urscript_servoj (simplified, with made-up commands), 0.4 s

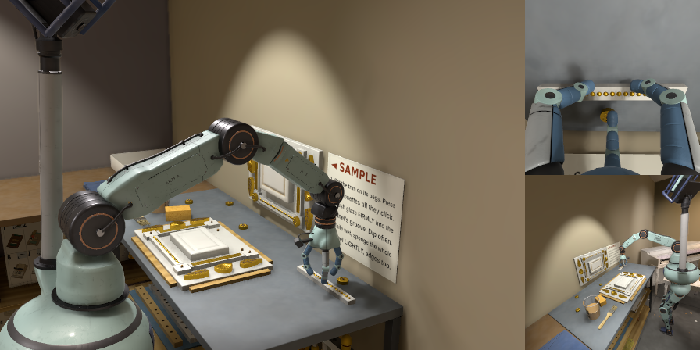R joints -3 57 65 0 54 -58, 637 35 42, -1 0 -100, 48 88 0, 58, tips 0 -37 147, 32 18 147, -32 18 147. Torso joints 316. Base. Camera -225 -1157 755, 46 84 -27, 88 -48 1
servoj([-0.0547, 0.9998, 1.1303, -0.0055, 0.9387, -1.0093])
rq_move(152)
set_thumb([0.000, -0.037, 0.147])
set_index([0.032, 0.018, 0.147])
set_middle([-0.032, 0.018, 0.147])
set_torso([0.316])
set_base([0.000, 0.000, 0.0000])

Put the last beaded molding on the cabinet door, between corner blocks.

servoj([-0.0551, 1.0441, 1.1204, -0.0057, 0.9034, -1.0086])
set_thumb([0.000, -0.036, 0.147])
set_middle([-0.032, 0.019, 0.147])
